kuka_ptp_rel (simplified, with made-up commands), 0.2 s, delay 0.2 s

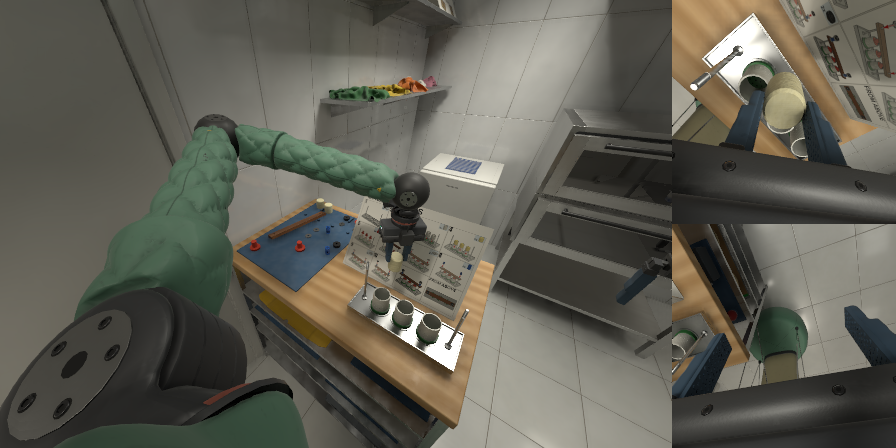R joints 92 53 -81 118 -84 99 -114, 670 -214 1201, 0 0 -100, 0 -100 0, 110. L joints 108 59 -112 129 -87 80 114, 600 252 1096, 0 0 -100, 72 -69 0, 38. Torso joints 765. Base. Head 42 34. Camera 129 60 1542, 61 55 -57, 67 -74 -1

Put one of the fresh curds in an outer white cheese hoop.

L: PTP_REL {A1 -1.56, A2 -4.12, A3 0.90, A4 0.86, A5 -0.90, A6 -0.84, A7 5.14}
L: GRIP(37.6)
